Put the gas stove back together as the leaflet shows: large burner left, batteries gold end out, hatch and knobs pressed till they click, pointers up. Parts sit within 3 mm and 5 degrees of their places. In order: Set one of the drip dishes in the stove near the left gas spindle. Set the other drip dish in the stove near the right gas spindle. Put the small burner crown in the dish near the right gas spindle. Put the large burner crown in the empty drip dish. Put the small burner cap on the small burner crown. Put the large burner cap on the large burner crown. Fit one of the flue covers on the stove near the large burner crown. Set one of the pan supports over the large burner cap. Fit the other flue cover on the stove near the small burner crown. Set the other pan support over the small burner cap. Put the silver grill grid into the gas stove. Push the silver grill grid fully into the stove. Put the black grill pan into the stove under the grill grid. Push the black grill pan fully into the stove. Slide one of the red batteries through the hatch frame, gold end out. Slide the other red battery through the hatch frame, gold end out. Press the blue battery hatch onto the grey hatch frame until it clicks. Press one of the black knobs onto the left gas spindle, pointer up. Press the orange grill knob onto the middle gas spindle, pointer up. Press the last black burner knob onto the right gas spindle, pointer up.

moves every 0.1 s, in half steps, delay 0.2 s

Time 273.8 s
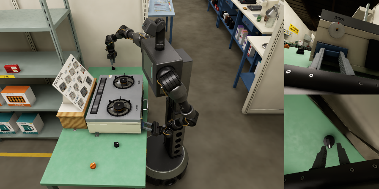C540 R411798731500600500554500584028e454695699 L492802512411453500502496600039e578770499

R497500497
hold
L493496496502498501500
L491498493
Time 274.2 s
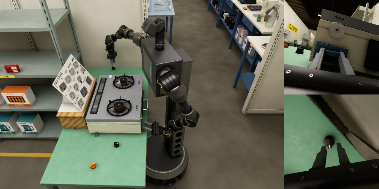C540 R410799731500600500554500584028e454695699 L492802512411454501503497600039e578769497

L492498492
hold
L491496489
L492498485
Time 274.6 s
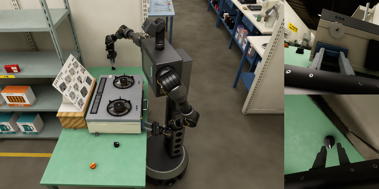C540 R410799731500600500554500584028e454695699 L492802512411455501503496600039e578769497

L492496485
R501498498 L491498487
L490498493501494502500
L493500496
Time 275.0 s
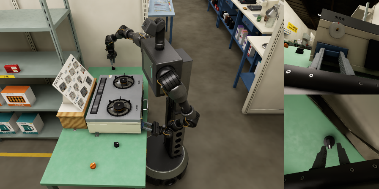C540 R410799731500600500554500584028e454695699 L492802512411455502503497600039e579769496

L496502501498496501500
L497502503
L495502505
hold
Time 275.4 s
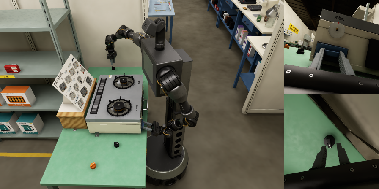C540 R410798731500600500554500584028e454694699 L492802513411454500501498600039e578770498

L493500502504500501500
L494500500504502499500
L494498500504502499500
hold
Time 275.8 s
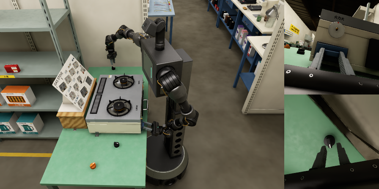C540 R410798731500600500554500584028e454694699 L492802513411454499500497600039e578770499

hold
L494496500
L492494500
L492492500
L492490500
